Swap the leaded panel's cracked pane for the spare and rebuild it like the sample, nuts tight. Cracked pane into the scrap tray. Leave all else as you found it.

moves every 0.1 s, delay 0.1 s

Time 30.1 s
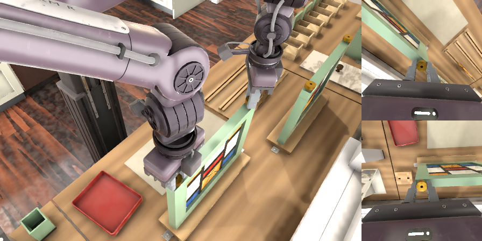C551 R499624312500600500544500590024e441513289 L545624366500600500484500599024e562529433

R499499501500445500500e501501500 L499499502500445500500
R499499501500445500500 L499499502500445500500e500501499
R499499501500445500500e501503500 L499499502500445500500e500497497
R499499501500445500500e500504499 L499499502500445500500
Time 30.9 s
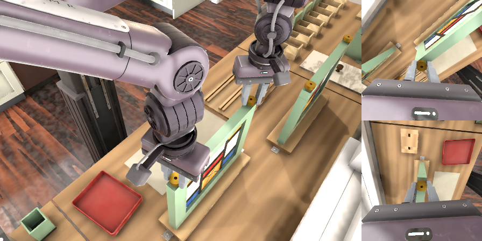C551 R499624312500600500405500533024e441512290 L545624366500600500404500472024e562529433

R499499501500449500500 L499499502500449501500e501507499
R499499501500468500500 L499499502500468500500
R499499501500489500500 L499499502500489500500
hold
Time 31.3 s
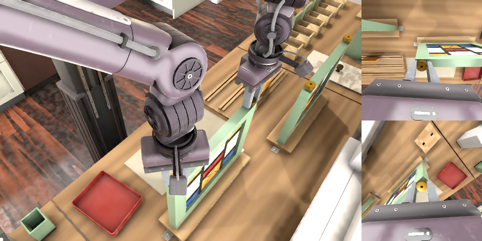C551 R499624312500600500401500484024e442509291 L545624366500600500429500430024e562531433

hold
R499499501500500500510 L499499502500500500510
hold
hold
hold
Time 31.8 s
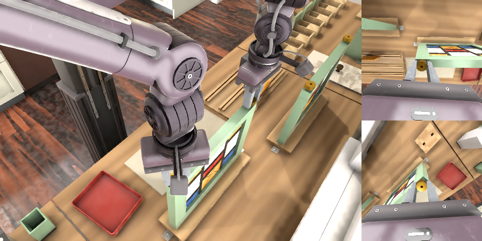C551 R499624312500600500401500484024e442509291 L545624366500600500429500429028e562531434

hold
L499499500
R499499500500513500500 L499499500500513500500
R499499500500535500500 L499499500500536500500
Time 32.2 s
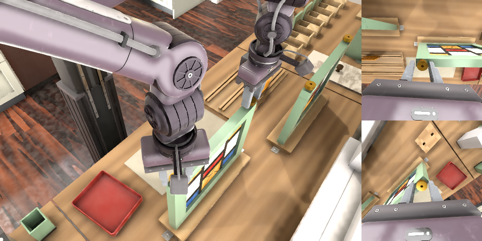C551 R499624312500600500401500486034e442509291 L545624366500600500427500432034e562531433

R499500500500550500500 L498499500500551500500
R499500501500554500500e498512496 L498499500500554500500e500490494
R499500501500555500500 L499499501500555500500
R499499501500555500500 L499499501500555500500
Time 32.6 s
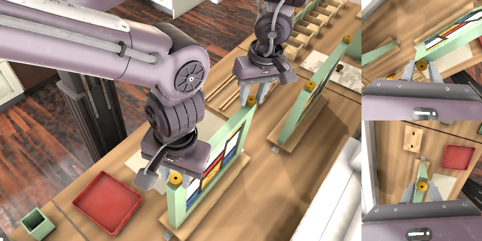C551 R499624312500600500418500557034e440515289 L545624366500600500400500500034e562527432

R498499501500555500500 L499500501500555500500e499490495
R499499501499555500500 L500499501500555500500
R499500501499555500500 L499499500500555500500
R499500501500555500500e498510498 L499499501500555500500e498489493
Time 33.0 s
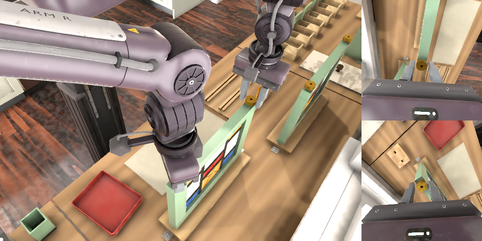C551 R499624312500600500489500599034e438521287 L545624366500600500434499575034e561523430

R499500500500555500500 L499499501500555500500
R499499500500555500500 L499499501500555500500
R498499501500555500500 L499500501500555500500e497488493
R499499501500555500500 L499499501499555500500
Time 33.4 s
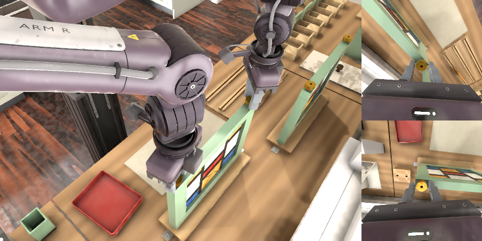C551 R499624312500600500567500574034e436525286 L545624366500600501512499599034e560517428

R499500501500555500500e499508499 L499499501499555500500
R499500501499555500500 L499500501500555500500
R499499501499555500500e502503501 L499499501500555500500e498496494
R499499501500555500500e504499502 L499499500500555500500
